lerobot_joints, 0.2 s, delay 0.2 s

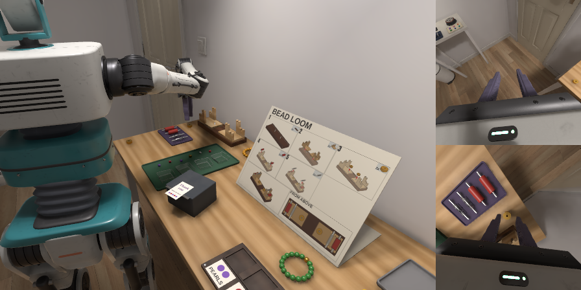R joints 62 42 -47 54 -120 95 -60, 569 -437 61, 0 0 -100, 89 -45 0, 42. L joints 120 72 -103 127 -106 65 49, 516 262 314, 69 -14 -71, -20 -98 0, 46. Torso joints 401. Camera -737 -292 586, 86 -19 -47, -23 -97 -2
{"right_j1.pos": 61.8, "right_j2.pos": 41.7, "right_j3.pos": -47.4, "right_j4.pos": 54.0, "right_j5.pos": -120.0, "right_j6.pos": 95.2, "right_j7.pos": -60.0, "right_grip.pos": 33, "left_j1.pos": 119.7, "left_j2.pos": 72.2, "left_j3.pos": -103.4, "left_j4.pos": 127.2, "left_j5.pos": -106.3, "left_j6.pos": 64.7, "left_j7.pos": 49.3, "left_grip.pos": 36, "t1.pos": 400.9}

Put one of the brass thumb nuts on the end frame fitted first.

{"right_j1.pos": 58.9, "right_j2.pos": 41.6, "right_j3.pos": -47.9, "right_j4.pos": 53.7, "right_j5.pos": -120.0, "right_j6.pos": 91.8, "right_j7.pos": -60.0, "right_grip.pos": 33, "left_j1.pos": 119.7, "left_j2.pos": 72.2, "left_j3.pos": -103.4, "left_j4.pos": 127.2, "left_j5.pos": -106.3, "left_j6.pos": 64.7, "left_j7.pos": 49.3, "left_grip.pos": 36, "t1.pos": 400.9}
